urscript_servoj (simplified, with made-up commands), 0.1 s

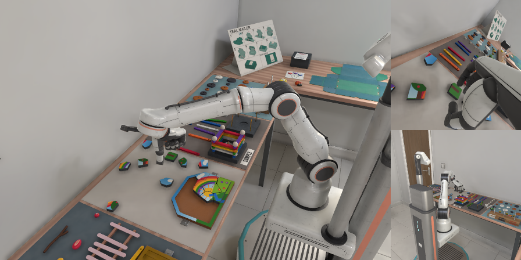R joints -36 27 74 -74 115 77, 610 222 42, 2 -2 -100, 22 -98 3, 28, tips 23 32 155, 23 102 156, 9 62 105, -14 57 94, -31 56 84. Torso joints 255. Camera 88 960 787, 38 -73 -57, -89 -46 -1
servoj([-0.6202, 0.4691, 1.2965, -1.2895, 2.0141, 1.3474])
rq_move(202)
set_thumb([0.023, 0.032, 0.155])
set_index([0.023, 0.102, 0.156])
set_middle([0.009, 0.062, 0.105])
set_ring([-0.014, 0.057, 0.094])
set_little([-0.031, 0.056, 0.084])
set_torso([0.255])

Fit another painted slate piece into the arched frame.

servoj([-0.5423, 0.5652, 1.1577, -1.3003, 1.9802, 1.2998])
set_thumb([0.023, 0.031, 0.155])
set_index([0.023, 0.101, 0.156])
set_middle([0.009, 0.062, 0.104])
set_little([-0.030, 0.056, 0.084])
